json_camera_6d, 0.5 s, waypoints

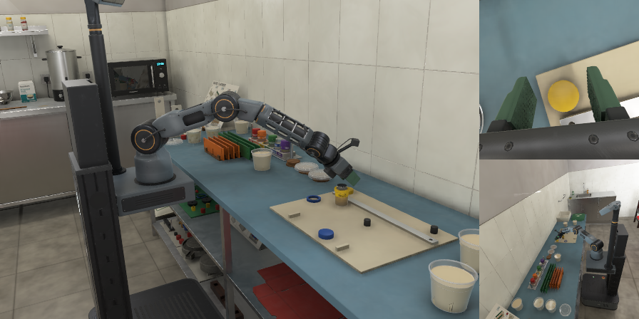R 397 64 1498, 69 61 38, 27 27 -92, 60. Base. Camera 1390, -4 -95 -30
{"arm": {"position": [0.397, 0.064, 1.498], "rotation": [0.669, -0.742, -0.025, 0.270, 0.274, -0.923], "gripper": 0.060}, "base": [0.000, 0.000, 0.000]}

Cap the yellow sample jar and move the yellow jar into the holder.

{"arm": {"position": [0.397, 0.096, 1.509], "rotation": [0.669, -0.743, -0.025, 0.269, 0.274, -0.923], "gripper": 0.060}, "base": [0.000, 0.000, 0.000]}
